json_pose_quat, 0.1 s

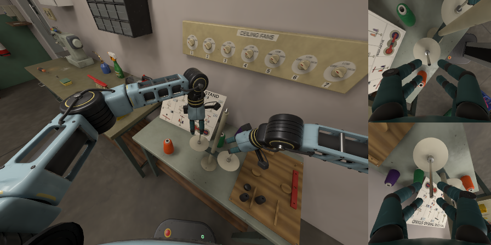R 420 -174 247, 41 17 -90, -39 92 0, 28, tips 18 -22 131, 19 22 131, -19 22 131, -19 -22 131. L 487 -23 254, -6 -10 -99, -100 -6 7, 29, tips 19 23 131, 19 -22 131, -19 -22 131, -19 22 131. Base. Camera 133 6 672, 68 6 -73, 8 -100 0
{"right": {"position": [0.420, -0.174, 0.247], "rotation": [0.224, -0.193, 0.954, 0.045], "gripper": 0.028, "thumb": [0.018, -0.022, 0.131], "index": [0.019, 0.022, 0.131], "middle": [-0.019, 0.022, 0.131], "ring": [-0.019, -0.022, 0.131]}, "left": {"position": [0.487, -0.023, 0.254], "rotation": [0.058, 0.727, -0.685, 0.013], "gripper": 0.029, "thumb": [0.019, 0.023, 0.131], "index": [0.019, -0.022, 0.131], "middle": [-0.019, -0.022, 0.131], "ring": [-0.019, 0.022, 0.131]}, "base": [0.000, 0.000, 0.000]}

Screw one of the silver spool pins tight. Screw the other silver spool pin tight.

{"right": {"position": [0.416, -0.174, 0.202], "rotation": [0.310, -0.209, 0.925, 0.066]}, "left": {"position": [0.479, -0.027, 0.255], "rotation": [0.060, 0.880, -0.471, -0.003], "gripper": 0.028, "index": [0.019, -0.023, 0.131]}}
